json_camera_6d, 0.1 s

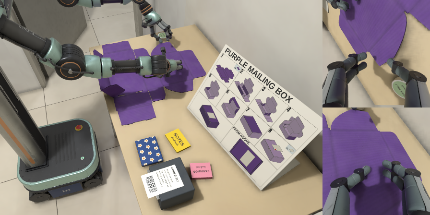R 54 -188 1212, 29 -11 95, 93 -19 -31, 25, tips 0 -21 145, 12 21 147, -12 21 147. L 16 -349 1310, 53 75 40, -67 8 74, 43, tips 0 32 146, 12 -28 147, -12 -28 147. Base. Camera 1623, -1 -65 -76
{"right": {"position": [0.054, -0.188, 1.212], "rotation": [-0.218, -0.975, -0.049, 0.932, -0.194, -0.305], "gripper": 0.025, "thumb": [0.000, -0.021, 0.145], "index": [0.012, 0.021, 0.147], "middle": [-0.012, 0.021, 0.147]}, "left": {"position": [0.016, -0.349, 1.310], "rotation": [-0.520, 0.659, -0.543, -0.668, 0.082, 0.740], "gripper": 0.043, "thumb": [0.000, 0.032, 0.146], "index": [0.012, -0.028, 0.147], "middle": [-0.012, -0.028, 0.147]}, "base": [0.000, 0.000, 0.000]}

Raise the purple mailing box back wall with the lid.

{"right": {"position": [0.051, -0.179, 1.221], "rotation": [-0.216, -0.976, -0.039, 0.933, -0.195, -0.302], "gripper": 0.038, "thumb": [0.000, -0.034, 0.149], "index": [0.012, 0.021, 0.147], "middle": [-0.012, 0.021, 0.147]}, "left": {"position": [0.020, -0.348, 1.294], "rotation": [-0.519, 0.651, -0.553, -0.670, 0.092, 0.736], "gripper": 0.027, "thumb": [0.000, 0.025, 0.145], "index": [0.012, -0.028, 0.147], "middle": [-0.012, -0.028, 0.147]}, "base": [0.000, 0.000, 0.000]}
